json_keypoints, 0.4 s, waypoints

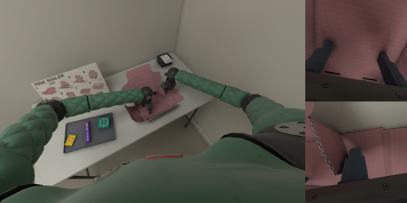R 695 -259 37, -7 23 -97, 28 -93 -24, 0. L 598 -86 15, 0 0 -100, -96 -29 0, 80. Base. Camera 129 -18 880, 51 -12 -85, -23 -97 0
{"right": {"points": [703.4, -287.1, 153.0, 692.7, -250.0, 38.9, 698.3, -268.5, 34.1]}, "left": {"points": [597.9, -86.2, 134.8, 550.0, -100.1, 14.8, 645.6, -71.3, 14.8]}, "base": [0.0, 0.0, 0.000]}

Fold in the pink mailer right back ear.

{"right": {"points": [672.0, -224.5, 152.3, 668.9, -214.4, 32.4, 674.7, -233.6, 32.3]}, "left": {"points": [596.8, -86.3, 124.6, 548.8, -100.3, 4.6, 644.5, -71.4, 4.6]}, "base": [-0.1, -0.1, 0.000]}
